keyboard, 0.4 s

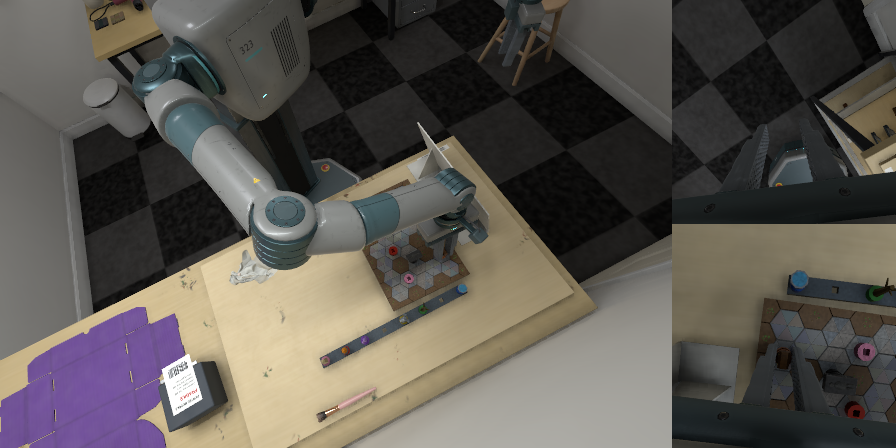R 174 810 242, 9 98 -19, -91 0 -41, 20. L 417 723 825, 0 100 -1, 1 -1 -100, 42. Base. Camera 1700, -13 91 38, 99 14 0

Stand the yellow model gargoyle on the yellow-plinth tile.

R> z11
